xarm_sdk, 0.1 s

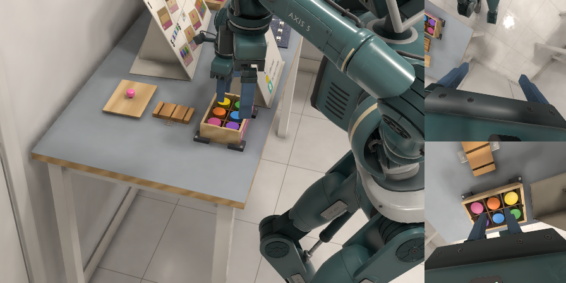R 334 -241 106, 1 0 -100, -38 -93 0, 38. L 352 223 441, 0 0 -100, 0 100 0, 110. Base. Camera 470 1058 1024, -7 -77 -64, -100 4 5
right.set_servo_cartesian([334.5, -241.1, 105.7, -179.7, -0.6, -22.1])
right.set_gripper_position(296)
left.set_servo_cartesian([351.6, 223.4, 440.6, -180.0, 0.1, -179.9])
left.set_gripper_position(850)
base.move(0.0, 0.0, 0.0)

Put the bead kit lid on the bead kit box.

right.set_servo_cartesian([387.8, -263.5, 106.3, -179.7, -0.6, -25.3])
right.set_gripper_position(375)
left.set_servo_cartesian([352.0, 223.3, 440.3, -180.0, 0.0, -179.9])
base.move(-0.1, -0.2, 0.0)
